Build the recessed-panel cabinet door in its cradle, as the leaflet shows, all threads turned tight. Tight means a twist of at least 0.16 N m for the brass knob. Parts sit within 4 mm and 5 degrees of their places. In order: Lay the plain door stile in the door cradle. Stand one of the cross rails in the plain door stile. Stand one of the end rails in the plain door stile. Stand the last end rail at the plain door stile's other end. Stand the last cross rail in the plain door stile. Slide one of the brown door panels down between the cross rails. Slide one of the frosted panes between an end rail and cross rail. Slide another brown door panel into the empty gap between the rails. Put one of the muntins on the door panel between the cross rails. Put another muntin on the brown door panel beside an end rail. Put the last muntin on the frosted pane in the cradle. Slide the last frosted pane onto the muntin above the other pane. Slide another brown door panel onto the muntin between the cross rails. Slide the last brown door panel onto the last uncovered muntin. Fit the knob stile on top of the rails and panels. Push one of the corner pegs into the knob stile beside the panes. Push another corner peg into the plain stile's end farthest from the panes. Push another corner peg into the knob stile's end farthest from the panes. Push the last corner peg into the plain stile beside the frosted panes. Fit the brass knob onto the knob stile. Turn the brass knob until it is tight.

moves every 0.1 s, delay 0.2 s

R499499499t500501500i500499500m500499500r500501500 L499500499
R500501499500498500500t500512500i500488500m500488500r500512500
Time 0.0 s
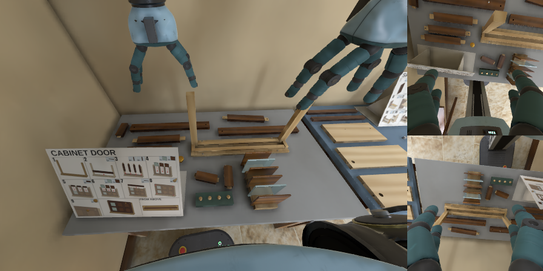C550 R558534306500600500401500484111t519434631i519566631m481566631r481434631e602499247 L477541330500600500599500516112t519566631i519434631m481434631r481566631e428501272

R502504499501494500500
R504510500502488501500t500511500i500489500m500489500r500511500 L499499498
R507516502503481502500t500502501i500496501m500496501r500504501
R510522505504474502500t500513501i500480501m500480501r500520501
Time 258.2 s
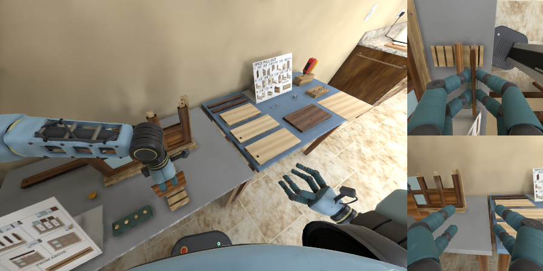C550 R575610300442509581581507558060t519462631i519538631m481538631r481462631e615533279 L468612298500600500548500412000t519506630i519490630m481491630r481506630e397540279

L467452548e495486490
L466452548e499485493
L465451547
L465451546
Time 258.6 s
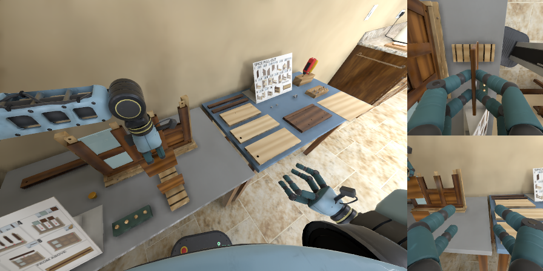C550 R575610300442509581581507558060t519462631i519538631m481538631r481462631e615533279 L459595313501600500547499412000t519506630i519490630m481491630r481506630e393535274

L464451545
L463451545
L463451542501499501500
L464452539
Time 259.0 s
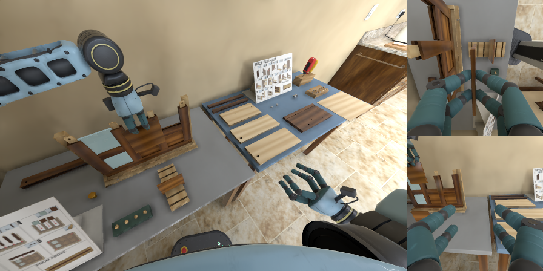C550 R575610300442510581581507558060t519462631i519538631m481538631r481462631e615533279 L447578329501600499547499412000t519505630i519490630m481491630r481506630e394530273

L467460534502499501500e518486509
L471471528
L477485521
L483497514501500502500
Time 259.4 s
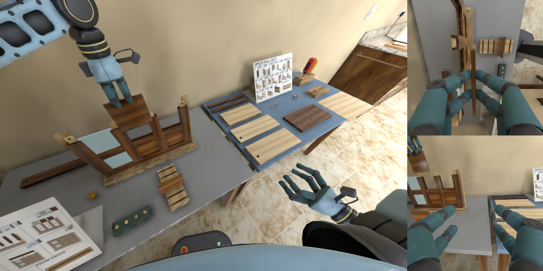C550 R575610300442510581581507558060t519462631i519538631m481538631r481462631e615533279 L435563342501600500548499412000t519505630i519490630m481491630r481506630e399526276

L490504508
L495507504
L497505502
hold
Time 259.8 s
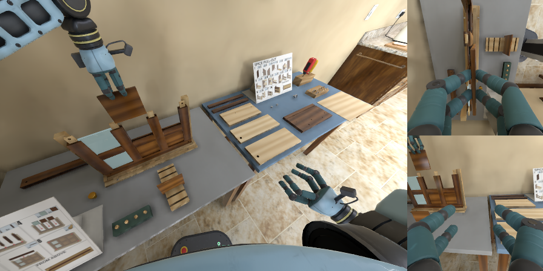C550 R575610300442510581581507558060t519462631i519538631m481538631r481462631e615533279 L430562347500600500548500412000t519505630i519490630m481491630r481506630e402525278

L499500499
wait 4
L498500500
L497500502
L496501504
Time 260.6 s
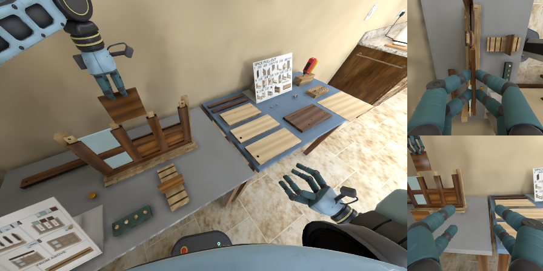C550 R575610300442510581581507558060t519462631i519538631m481538631r481462631e615533279 L430563348499600501548501412000t519505630i519490630m481491630r481506630e402526278

L496501505500501500500
L495501505
L496501504
L495501504501501500500
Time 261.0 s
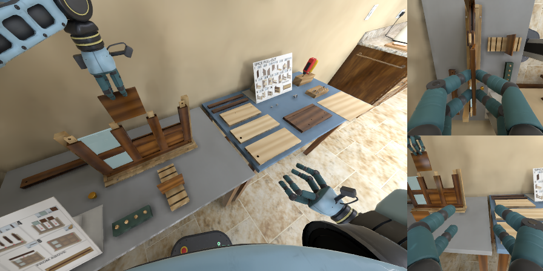C550 R575610300442510581581507558060t519462631i519538631m481538631r481462631e615533279 L429563350499600501548501412000t519505630i519490630m481491630r481506630e403526279

L495501504
L496502503
L498503501
L499505500
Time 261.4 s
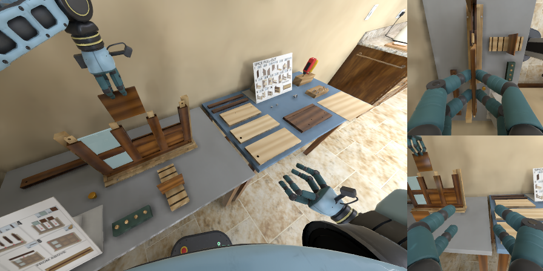C550 R575610300442510581581507558060t519462631i519538631m481538631r481462631e615533279 L427564352499600501546501411000t519505630i519490630m481491630r481506630e404527280

L499506499
L499507499
L499507498
L500507498500500499500
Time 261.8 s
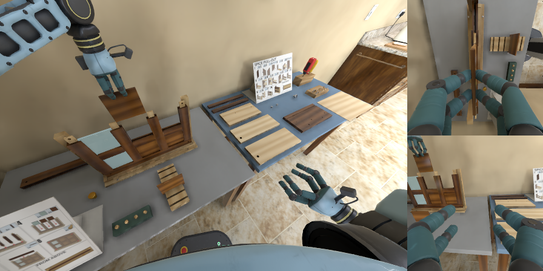C550 R575610300442510581581507558060t519462631i519538631m481538631r481462631e615533279 L427565352499600501546501411000t519505630i519490630m481491630r481506630e404527280

L500507498
L500507499
L499506499
L499506498
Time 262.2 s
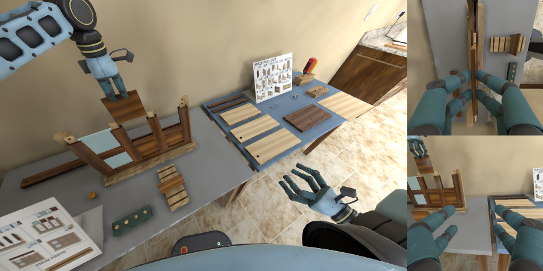C550 R575610300442510581581507558060t519462631i519538631m481538631r481462631e615533279 L427568352500600501546501411000t519505630i519490630m481491630r481506630e403529280

L499506498
L499507498
L499507499t500476484m500538471r500465473
L499507499
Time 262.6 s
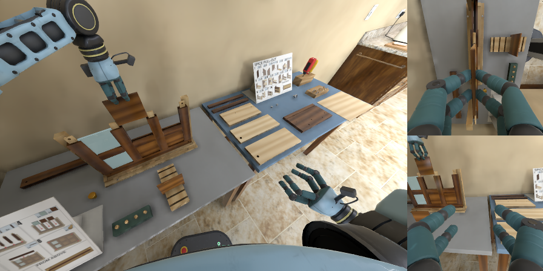C550 R575610300442510581581507558060t519462631i519538631m481538631r481462631e615533279 L427570352500600501546501411000t519505630i519490630m481491630r481506630e403530280

L500507499
L500507498
L499507498
L498500499
